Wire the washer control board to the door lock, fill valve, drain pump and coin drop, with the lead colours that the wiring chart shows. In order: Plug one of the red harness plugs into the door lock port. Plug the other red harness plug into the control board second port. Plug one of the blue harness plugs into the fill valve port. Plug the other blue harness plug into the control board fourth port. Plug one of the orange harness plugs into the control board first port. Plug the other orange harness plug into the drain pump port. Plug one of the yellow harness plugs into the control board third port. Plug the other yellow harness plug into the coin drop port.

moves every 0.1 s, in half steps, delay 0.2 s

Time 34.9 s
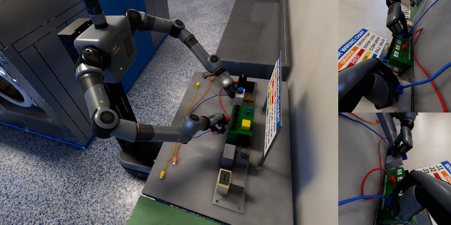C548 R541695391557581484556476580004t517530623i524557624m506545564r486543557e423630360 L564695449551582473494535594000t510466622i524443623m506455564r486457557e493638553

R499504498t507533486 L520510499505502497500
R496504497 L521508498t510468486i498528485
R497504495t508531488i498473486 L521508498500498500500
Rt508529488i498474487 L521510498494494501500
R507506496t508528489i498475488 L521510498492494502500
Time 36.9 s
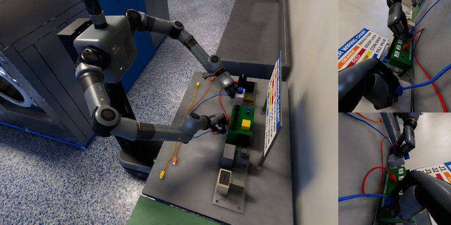C548 R541695390555581480555483582003t517531623i524558625m506545564r486543557e426626360 L564696449550581471493538592000t507466622i524445623m506455564r486457557e491642553

R515506490510510497500 L524514494506502499500
R517508489512510496500 L524512494508502498500
hold
R518508491500500500500 L527514495500498500500
R518508491494498501500 L527514495496498502500
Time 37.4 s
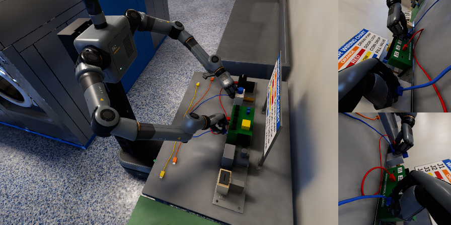C548 R542695390556581481559478578003t516532623i524558625m506545564r486543557e424629360 L564696449550582472494536593000t507467622i524445623m506455564r486457557e492640552

R517508489492498502500 L525514496496498502500
hold
hold
R517508489 L525514496502498499500
hold
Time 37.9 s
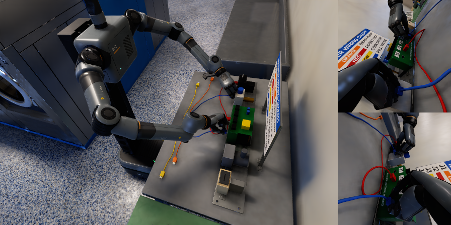C548 R542695390555581479557482580003t516532623i524558625m506545564r486543557e426627360 L564696448550581470493538592000t507467622i524445623m506455564r486457557e491642552

hold
R518508491506502499500 L526514494504502498500
R520508490512504496500 L525514492505502497500
R520510487
L525514492
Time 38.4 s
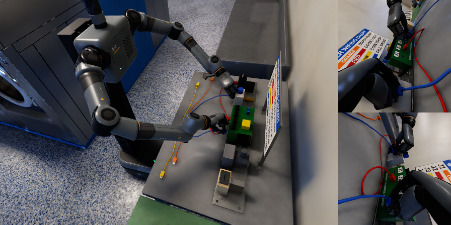C548 R542695390556581482558477578003t516532623i524558625m506545564r486543557e424630360 L564696448551581472494536593000t508467622i524445623m506455564r486457557e492641552

R521510489492498502500 L525516492496498502500
R523512488485494505500 L525516492493494504500
R524510486488496504500 L527516491495496503500
hold
R526510485502502499500 L527516491503502501500
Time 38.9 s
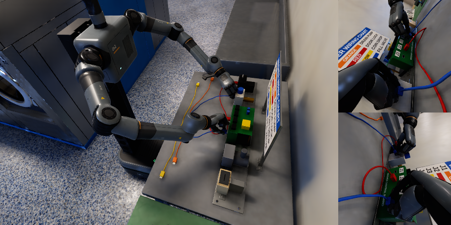C548 R542695390555581479556483581003t517532623i524558625m506545564r486543557e427626360 L564696448551581470491539591000t507467622i524446623m506455564r486457557e491643552

R528510484506504499500 L527516491504504500500
R526510485505504497500t504533485i497469482
hold
R526512485500502500500
hold
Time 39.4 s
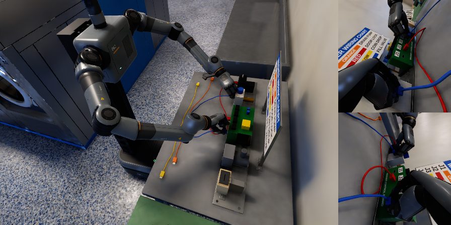C548 R542695390556581481557480580003t515531623i524557624m506545564r486543557e426629360 L564696448551581471492538592000t508467622i524446623m506455564r486457557e492642551

R527510486
Rt507536483i497469481 Lt513464484i498527484
R525510487505504497500t508538482i498467480 L525514492t513463483i498528483
R525510487511506495500 L522512491i498529482
R523508488509506495500 L521512492t514462482
